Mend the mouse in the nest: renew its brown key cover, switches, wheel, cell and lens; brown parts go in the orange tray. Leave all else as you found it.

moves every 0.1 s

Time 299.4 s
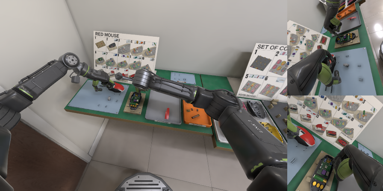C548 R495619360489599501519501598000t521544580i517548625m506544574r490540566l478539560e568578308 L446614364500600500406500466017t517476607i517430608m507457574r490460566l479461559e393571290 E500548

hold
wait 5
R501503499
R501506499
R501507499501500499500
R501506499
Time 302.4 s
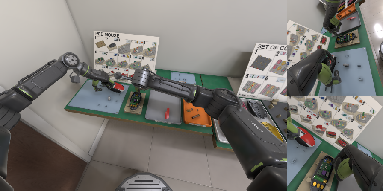C548 R494617361490599502519500598000t521544580i517547624m506544574r490540566l478539560e568577309 L446614364500600501406500466017t517476607i517430608m507457574r490460566l479461559e393570290 E500548

R489495501i500501500
R487498501
R488500501i500502501
R493503501i500502501
R496505500
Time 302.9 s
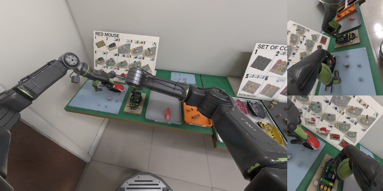C548 R488618362490599502519500598000t521544580i518547624m506544574r490540566l478539560e562577310 L446614364500600500406500466017t517476607i517430608m507457574r490460566l479461559e393570290 E500548

hold
R501501499
hold
hold
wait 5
R501502499
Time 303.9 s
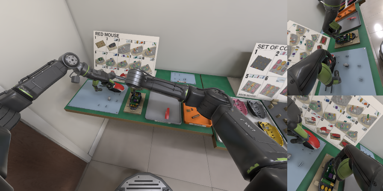C548 R488619362490599502519500598000t521544580i518548625m506544574r490540566l478539560e561577309 L446614364500600500406500466017t517476607i517430608m507457574r490460566l479461559e393570290 E500548

R501506499
R501507499
R500506499
R500505498500499501500
R500505498
